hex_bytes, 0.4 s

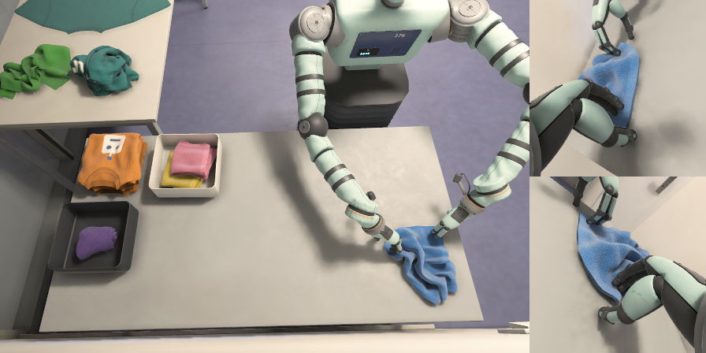R 350 1021 243, 11 99 -7, 83 -14 -55, 36, tips 12 15 105, 18 64 105, 4 63 105. L 528 1023 293, -3 100 -3, 71 4 71, 34, tips 13 -16 104, 18 -63 105, 3 -63 105. Base. Camera 1797, -3 91 42, 100 3 0

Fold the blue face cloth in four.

80284B80F7E8804801DB08148BC7D280076F7E68007A77EE800800800800800800BF17FD7D28057FE83380C80082F7FF800800800
